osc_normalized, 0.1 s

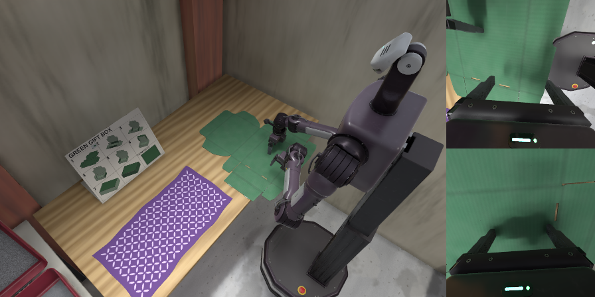R 453 -207 795, 0 0 -100, 1 -100 0, 110. L 321 -47 842, 24 0 -97, -97 -1 -24, 110. Base. Camera 18 829 2073, 39 -50 -77, -77 -63 1

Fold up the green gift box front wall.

[-0.002, 0.001, 0.001, 0.000, 0.000, 0.000, -1.00, -0.049, 0.033, -0.017, 0.004, -0.066, -0.011, -1.00, 0.000, 0.000, 0.000]
